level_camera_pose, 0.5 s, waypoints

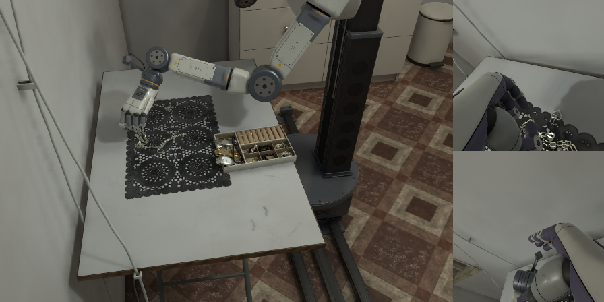R -178 476 1341, 8 11 -99, -99 13 -7, 96, tips 15 -12 123, 21 106 124, 4 106 125, -13 107 122, -28 104 102. L -300 811 1022, -16 98 -9, 43 15 89, 10, tips 17 -28 107, 17 -65 108, 6 -43 74, -10 -40 66, -21 -39 59. Base. Camera 858, -1 66 75, 100 2 0
R455619585508511401401513493096t500500500i500500500m500500500r500500500l500500500 L425703505484598491543515589010t500500500i500500500m500500500r500500500l500500500 B500500500

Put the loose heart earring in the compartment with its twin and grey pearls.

L420707506498600497538503592011t500500501m500500499
